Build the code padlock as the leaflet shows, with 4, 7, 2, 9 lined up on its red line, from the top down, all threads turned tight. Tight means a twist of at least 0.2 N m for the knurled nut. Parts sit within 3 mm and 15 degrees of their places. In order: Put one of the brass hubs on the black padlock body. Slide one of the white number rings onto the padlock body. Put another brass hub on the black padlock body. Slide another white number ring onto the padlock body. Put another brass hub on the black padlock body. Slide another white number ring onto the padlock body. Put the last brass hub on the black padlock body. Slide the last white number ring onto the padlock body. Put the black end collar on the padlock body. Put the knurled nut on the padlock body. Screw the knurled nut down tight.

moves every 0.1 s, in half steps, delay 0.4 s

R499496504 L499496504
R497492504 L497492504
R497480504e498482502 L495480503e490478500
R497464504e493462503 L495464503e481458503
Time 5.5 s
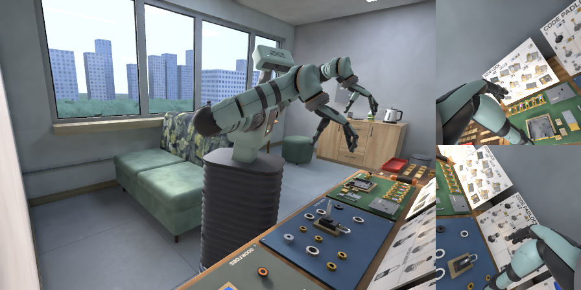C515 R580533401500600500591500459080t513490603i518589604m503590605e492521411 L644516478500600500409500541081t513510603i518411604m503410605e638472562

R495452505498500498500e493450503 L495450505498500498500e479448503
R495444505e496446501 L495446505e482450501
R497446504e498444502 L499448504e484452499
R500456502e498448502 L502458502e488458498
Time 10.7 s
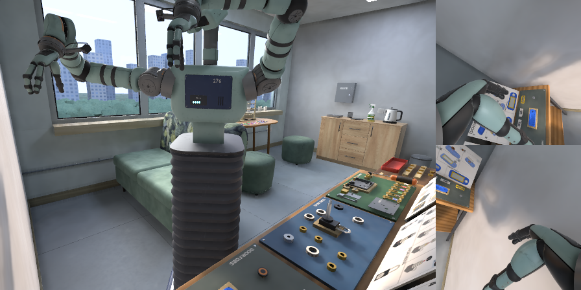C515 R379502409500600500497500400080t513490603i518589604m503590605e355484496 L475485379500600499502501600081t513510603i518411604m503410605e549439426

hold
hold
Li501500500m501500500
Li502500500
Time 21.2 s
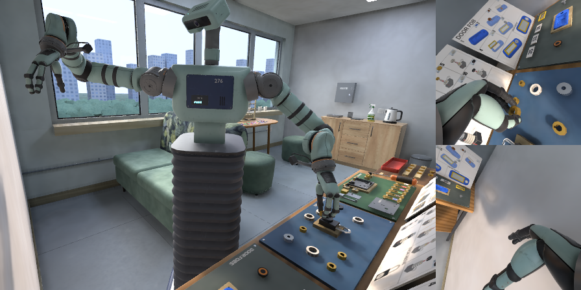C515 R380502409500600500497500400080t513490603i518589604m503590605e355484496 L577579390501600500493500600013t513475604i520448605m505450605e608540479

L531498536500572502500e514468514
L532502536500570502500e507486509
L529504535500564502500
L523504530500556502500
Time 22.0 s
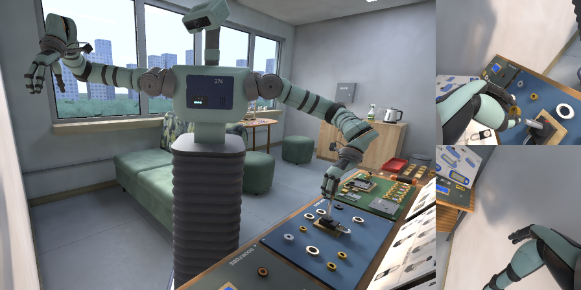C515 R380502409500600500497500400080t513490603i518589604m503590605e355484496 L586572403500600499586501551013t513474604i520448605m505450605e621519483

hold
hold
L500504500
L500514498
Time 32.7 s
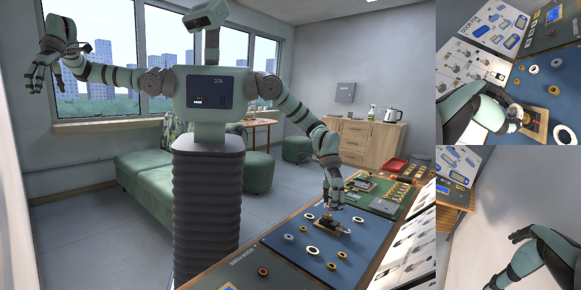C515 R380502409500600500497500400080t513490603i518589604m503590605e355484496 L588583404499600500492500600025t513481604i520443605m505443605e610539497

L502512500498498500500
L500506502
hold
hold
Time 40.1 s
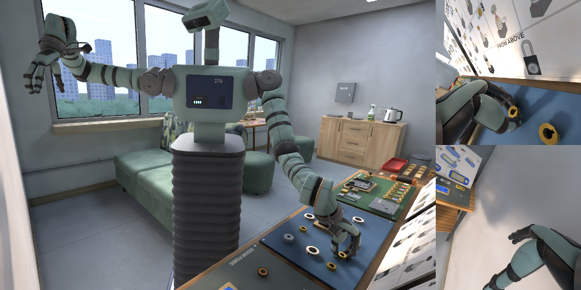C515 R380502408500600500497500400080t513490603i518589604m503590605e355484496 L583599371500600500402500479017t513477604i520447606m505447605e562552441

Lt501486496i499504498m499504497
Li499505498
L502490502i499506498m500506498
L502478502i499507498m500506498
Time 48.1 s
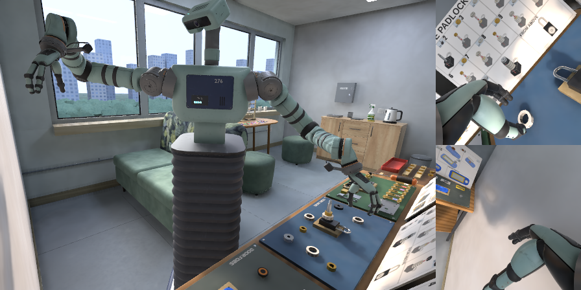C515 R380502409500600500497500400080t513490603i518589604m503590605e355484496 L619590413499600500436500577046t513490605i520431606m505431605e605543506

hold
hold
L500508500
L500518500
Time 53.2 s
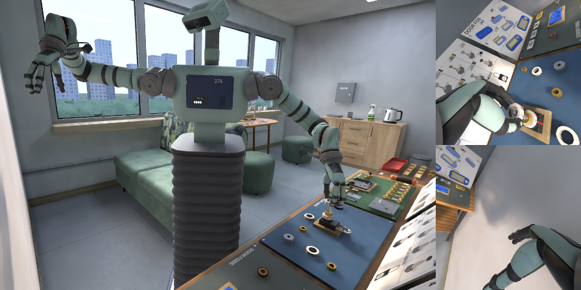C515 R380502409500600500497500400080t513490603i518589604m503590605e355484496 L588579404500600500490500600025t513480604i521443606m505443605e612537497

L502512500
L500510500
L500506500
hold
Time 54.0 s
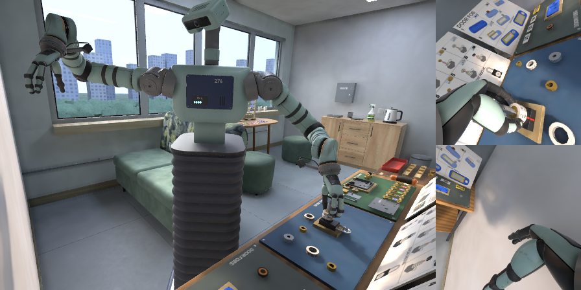C515 R380502409500600500497500400080t513490603i518589604m503590605e355484496 L588587404500600500490500600025t513480604i521443606m505443605e608541498

Lt500501500i500499500
L502498500t500501500i500498500m500498500
Lt500502500i500498500m500497500
Lt500505500i500493500m500493500
Lt500508500i500491500m500492500
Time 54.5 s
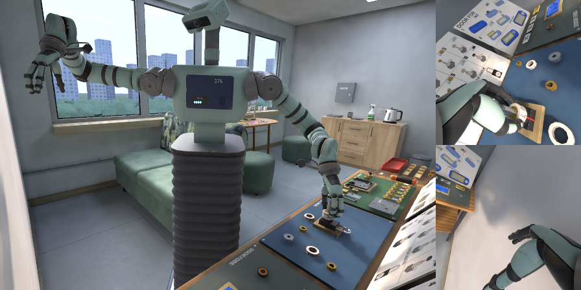C515 R380502409500600500497500400080t513490603i518589604m503590605e355484496 L588587404500600500490500600028t513482604i520442606m505442605e608541498

Lt500505500
hold
Li500499500
hold
hold
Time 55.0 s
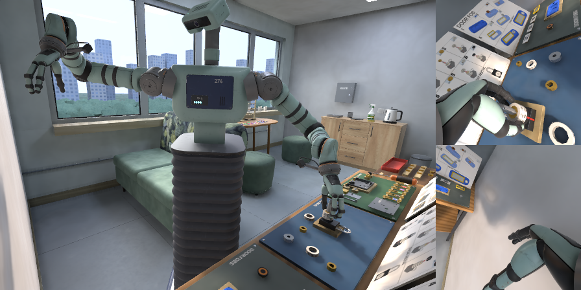C515 R380502409500600500497500400080t513490603i518589604m503590605e355484496 L588587404500600500490500600038t513487604i520436606m505436605e608541498

hold
L500496502
L500494502
L500492500
L500482500500498500500
L500468500500494500500
L502448500500484500500
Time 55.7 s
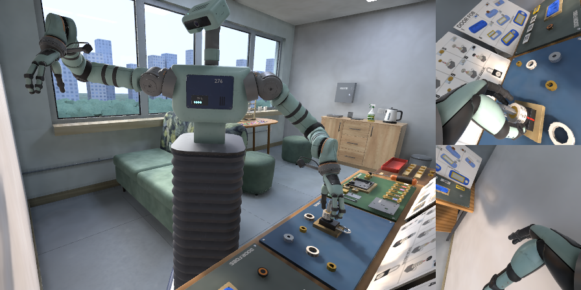C515 R380502409500600500497500400080t513490603i518589604m503590605e355484496 L588587404500600500490500600044t513489604i520432606m505433605e608541498

L501430496500470500500
L490430476500456500500
L482442452500448500500
L474476429500448500500
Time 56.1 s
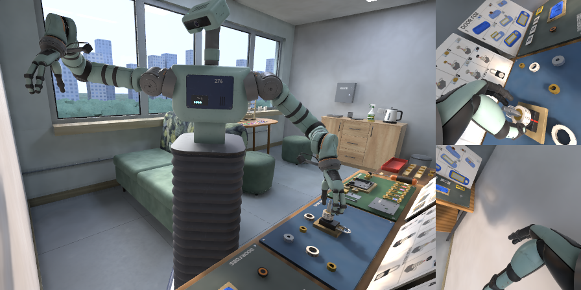C515 R380502409500600500497500400080t513490603i518589604m503590605e355484496 L588580404500600500484500599044t513489604i520432606m505433605e609540497

L466512411502450500500
L465534409502452500500
L464546415500452498500
L465552419498452498500
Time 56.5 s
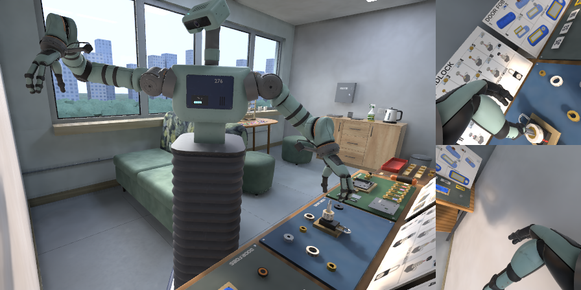C515 R380502409500600500497500400080t513490603i518589604m503590605e355484496 L585569397500600499455500589044t513489604i520432606m505433605e607543486

L466554423498454500500
L471550430498460500500
L475542441498466498500
L484534463498478498500
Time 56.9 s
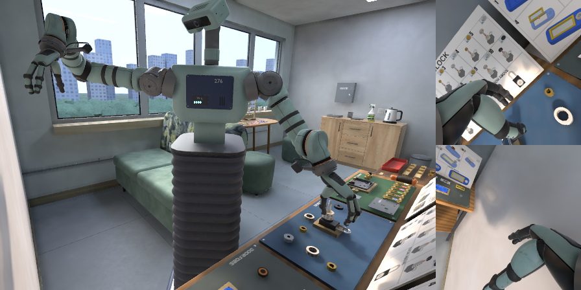C515 R380502408500600500497500400080t513490603i518589604m503590605e355484496 L578578377499600501425499566044t513489604i520432606m505433605e590552463

L491526482498488500500e484488477
L497514493
hold
hold
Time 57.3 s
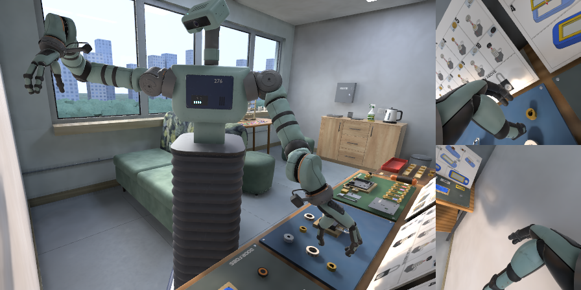C515 R380502408500600500497500400080t513490603i518589604m503590605e355484496 L572588363500600501410499543044t513489604i520432606m505433605e573552446

hold
L502510502
L502520502
L502520502
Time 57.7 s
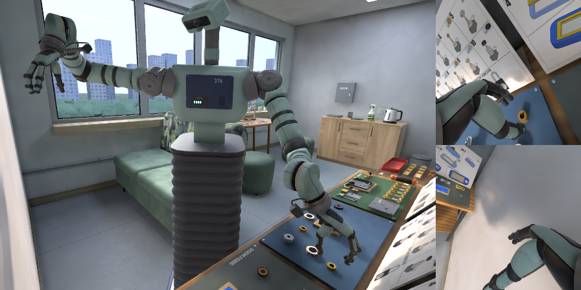C515 R380502409500600500497500400080t513490603i518589604m503590605e355484496 L571591361500600500408500540044t513489604i520432606m505433605e571550443

L502520502
L502520502
L502516502
L502508502
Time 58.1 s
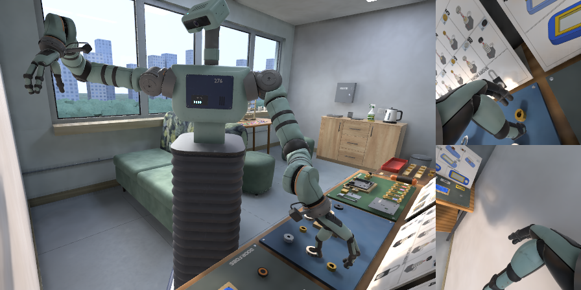C515 R380502408500600500497500400080t513490603i518589604m503590605e355484496 L571595361500600500408500540044t513489604i520432606m505433605e571550443

hold
hold
hold
Lt499495500i500506499m500505500
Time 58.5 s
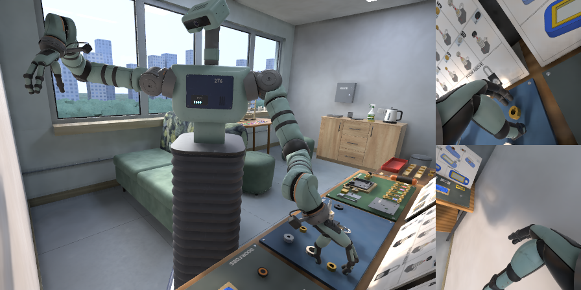C515 R380502408500600500497500400080t513490603i518589604m503590605e355484496 L571599361500600500408500540044t513489604i520432606m505433605e571550443

hold
Lt500495500i500505500
Lt500496500i500504500m500505500
Lt500496500i500504500m500505500
Li500505500
Lt500496500i500504500m500505500
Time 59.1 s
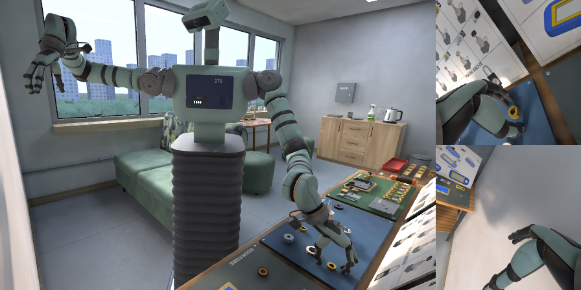C515 R380502408500600500497500400080t513490603i518589604m503590605e355484496 L571599361500600500408500540038t513486604i520436605m505436605e571550443

Lt500496500i500504500m500505500
Li500505500
Lt500496500m500505500
Lt500496500i500504500m500505500
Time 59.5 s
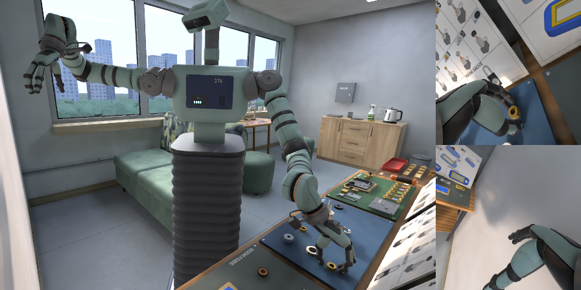C515 R380502408500600500497500400080t513490603i518589604m503590605e355484496 L571599361500600500408500540028t513482604i520441605m505441605e571550443

Lt500496500i500505500m500505500
Lt500498500m500505500
Lt500499500i499501500m500501500
Lt500494499i499501499m500502499
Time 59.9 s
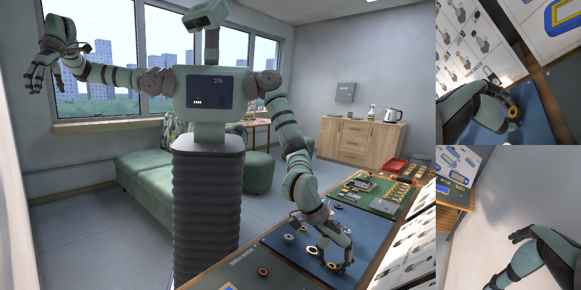C515 R380502408500600500497500400080t513490603i518589604m503590605e355484496 L571599361500600500408500540020t513478604i520446605m505446605e571550443

Lt501489497i499503499m500503498
Lt501486496i499505498m500505497
Lt501488496m500506497
L502490500t501488497i499507498m500507497
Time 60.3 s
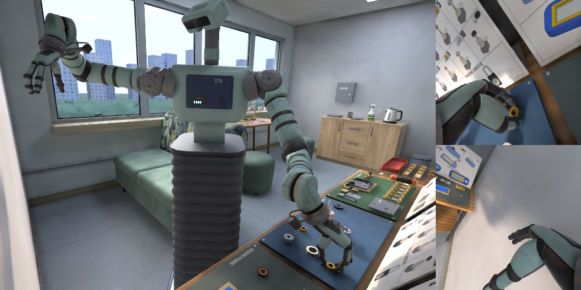C515 R380502408500600500497500400080t513490603i518589604m503590605e355484496 L571599361500600500408500540016t513478605i520449606m505450606e571550443

L502478502
L503470507500508500500
L508468515500520500500
L512466524500538500500e557500536
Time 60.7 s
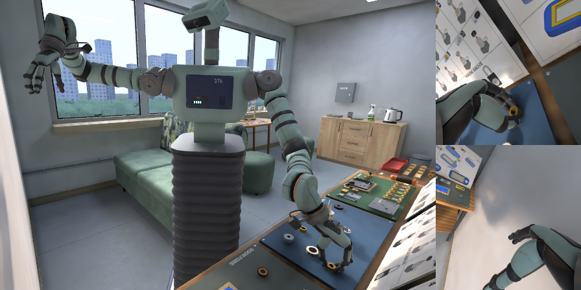C515 R380502408500600500497500400080t513490603i518589604m503590605e355484496 L571599361500600500408500540013t513475604i520449605m505449605e571550443

L515464533500554500500e581492550
L518464539500564500500
L519464544500570500500
L517462545502572502500
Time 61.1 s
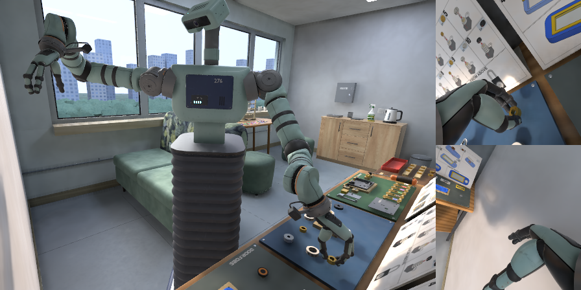C515 R380502408500600500497500400080t513490603i518589604m503590605e355484496 L572592363500600500413500550013t513475604i521449605m506450605e578551448

L517460545502574502500
L517460543500574502500
L517460543500572502500
L519458544502572502500
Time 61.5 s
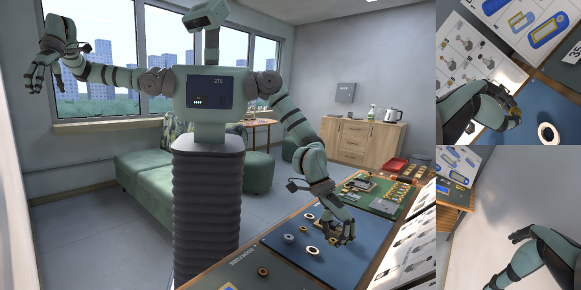C515 R380502408500600500497500400080t513490603i518589604m503590605e355484496 L575586370501600499441501581013t513475605i521449605m506450605e593547458

L519458544502572502500
L519466544502572502500
L519474546500574502500
L522486548500572502500
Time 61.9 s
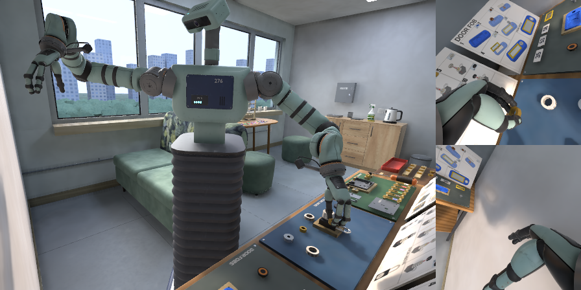C515 R380502408500600500497500400080t513490603i518589604m503590605e355484496 L578578380501600500493500600013t513475605i521449605m506450605e610534470

L524498551500572502500e510480524
L520502550500568502500e501502516
L519504546502560502500
L514504535502548500500
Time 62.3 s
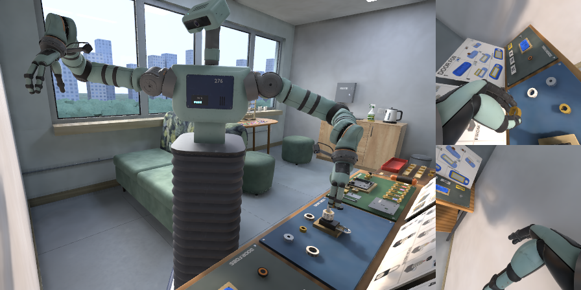C515 R380502408500600500497500400080t513490603i518589604m503590605e355484496 L583571391501600500552500585013t513475605i521449605m506450605e622515478

L510502524502534500500
L508500515502520500500
L503498507500508500500
L500498502500502500500
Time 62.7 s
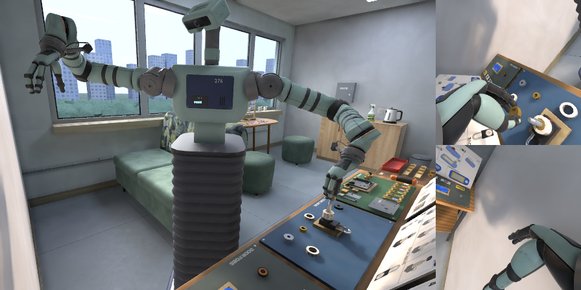C515 R380502409500600500497500400080t513490603i518589604m503590605e355484496 L587572402500600500586500551013t513475605i521449605m506450605e622515481

hold
hold
hold
hold
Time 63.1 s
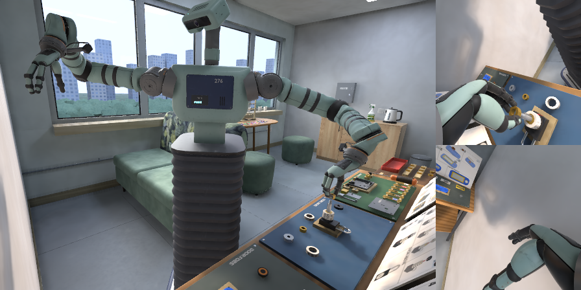C515 R380502408500600500497500400080t513490603i518589604m503590605e355484496 L588573404500600500592500540013t513476605i521449605m506450605e622516481

L500496502
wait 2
L500506502
L500514500
L500518500
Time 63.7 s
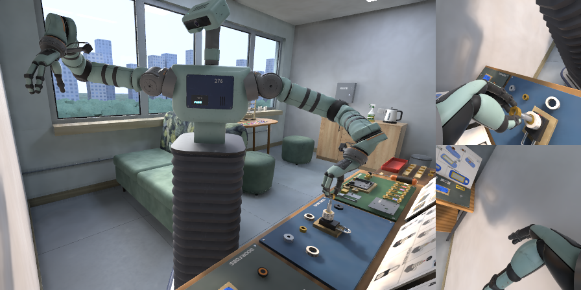C515 R380502408500600500497500400080t513490603i518589604m503590605e355484496 L588572404500600500592500540013t513476605i521449605m506450605e622516481

L500518502
L500518502
L500520500
L500524500
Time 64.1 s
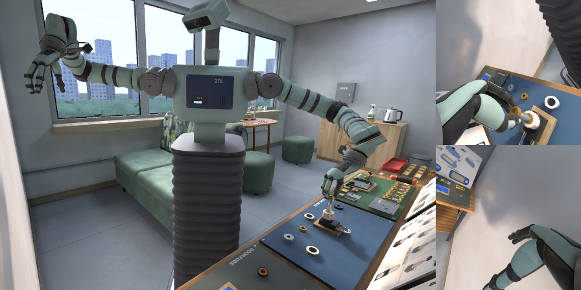C515 R380502409500600500497500400080t513490603i518589604m503590605e355484496 L588575404500600500592500540013t513476605i521449605m506450605e621517481

L500526502
L502522502
L500516502
hold
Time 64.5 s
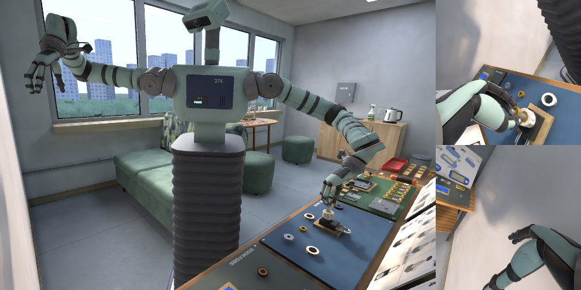C515 R380502409500600500497500400080t513490603i518589604m503590605e355484496 L588580404500600500592500540013t513476605i521449605m506450605e620520481

hold
hold
Lt501490498i499504499m499505499
Lt500497499i500501499m500502499
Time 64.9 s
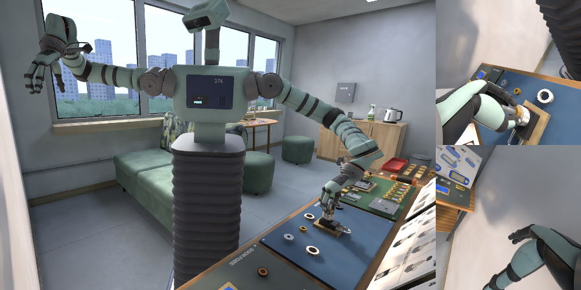C515 R380502408500600500497500400080t513490603i518589604m503590605e355484496 L588585404500600500592500540013t513476605i521450605m506450605e619524480

Lt500501500i500499500m500499500
Lt500501500i500499500m500498500
Lt500502500i500498500m500498500
Lt500502500i500497500m500497500
Lt500506500i500493500m500493500
Lt500510500i500488500m500488500
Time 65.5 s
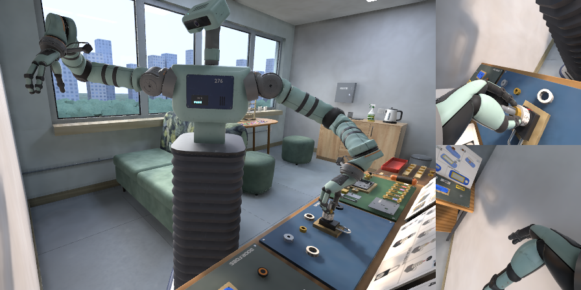C515 R380502409500600500497500400080t513490603i518589604m503590605e355484496 L588585404500600500592500540015t513477605i521449605m506449605e619524480

Lt500512500i499486500m500486500
Lt500508500
hold
hold
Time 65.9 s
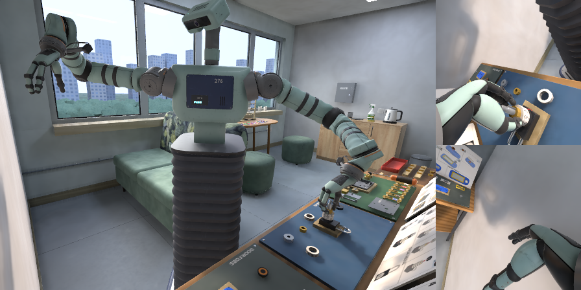C515 R380502408500600500497500400080t513490603i518589604m503590605e355484496 L588585404500600500592500540028t513482605i521442605m506442606e619524480

hold
hold
hold
hold
L500496500
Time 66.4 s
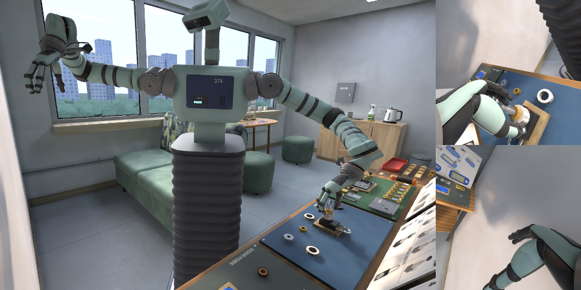C515 R380502408500600500497500400080t513490603i518589604m503590605e355484496 L588585404500600500592500540046t513490605i520432605m506432606e619524480

L500494500
L502490502
L502480502500498500500
L500464502500494500500
L500442502500476500500
L497428508500458500500
L478444533500444500500
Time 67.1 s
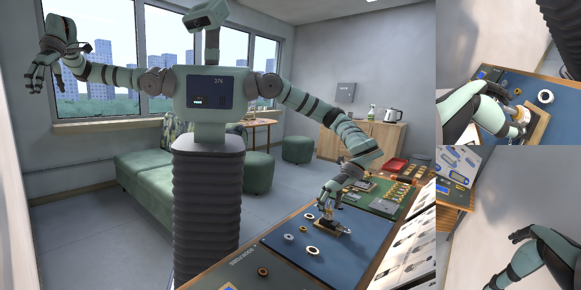C515 R380502408500600500497500400080t513490603i518589604m503590605e355484496 L588584404500600500592500540046t513490605i520432605m506432606e619523480

L460474558500434500500e516430563
L457520560500432502500e502484561
L466560545499434504500e482562558
L482578521500440502500e463612553
